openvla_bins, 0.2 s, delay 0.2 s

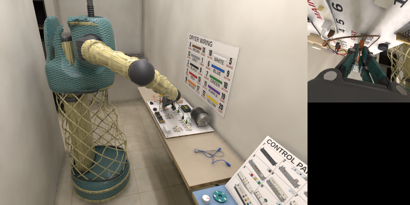R 84 6 1496, -23 23 95, -96 9 -25, 11. Base. Camera 1589, 3 -89 -45

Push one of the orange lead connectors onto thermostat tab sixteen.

128 131 130 128 128 128 13 128 128 128
